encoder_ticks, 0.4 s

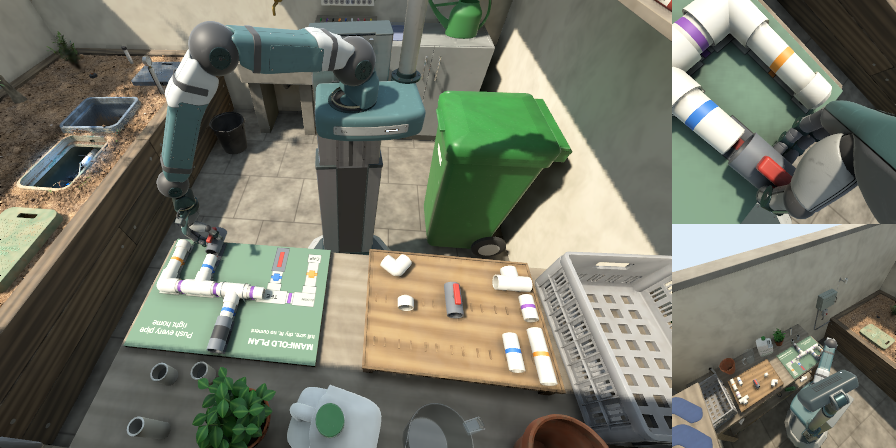R joints 65 67 83 30 33, 309 -452 934, 7 60 -80, -10 -79 -60, 36, tips 16 22 124, 24 73 125, 7 73 125. Torso joints 877. Base. Camera 877 -55 1732, -61 0 -79, 2 100 -2
2783,2810,2996,2387,2418,36,16,22,124,24,73,125,7,73,125,877,0,0,2048

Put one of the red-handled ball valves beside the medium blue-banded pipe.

2772,2826,2976,2390,2429,21,16,29,123,23,67,124,7,67,124,877,0,0,2048
